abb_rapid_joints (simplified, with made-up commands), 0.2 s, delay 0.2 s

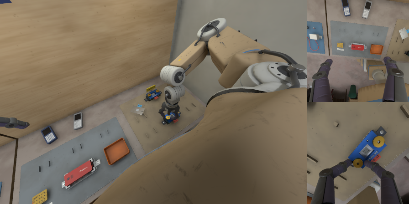R joints 88 50 -124 134 -64 -25 -40, 222 -306 45, -1 0 -100, -87 -50 1, 31, tips 0 -24 146, 0 23 146. L joints 138 22 -108 101 -84 42 -106, 358 198 372, 0 0 -100, 0 -100 0, 126, tips 0 75 146, 0 -74 147. Torso joints 569. Base. Head -42 54. Camera 71 -50 605, 43 -39 -82, -67 -75 0
T_ROB_R: MoveAbsJ [88.3,49.6,-123.6,134.4,-64.3,-24.8,-40.5], v10, fine, tool0;
T_ROB_R: g_MoveTo 30.9;
T_ROB_R: Set_thumb [0.0,-24.1,146.1];
T_ROB_R: Set_index [0.0,23.4,146.2];
T_ROB_L: MoveAbsJ [137.5,22.1,-108.4,100.8,-83.6,42.4,-106.1], v10, fine, tool0;
T_ROB_L: g_MoveTo 126.1;
T_ROB_L: Set_thumb [0.0,74.6,146.0];
T_ROB_L: Set_index [0.0,-74.0,146.6];
Set_torso [569.2];
Set_base [0.0,0.0,0.0];
Set_head [-41.8,54.5];

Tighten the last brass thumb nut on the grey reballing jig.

T_ROB_R: MoveAbsJ [88.9,49.6,-124.5,134.6,-63.7,-25.0,-95.5], v20, fine, tool0;
T_ROB_R: g_MoveTo 31.1;
T_ROB_R: Set_thumb [0.0,-24.2,146.1];
T_ROB_R: Set_index [0.0,23.0,146.1];
Set_base [0.1,0.1,0.0];
Set_head [-41.7,54.5];
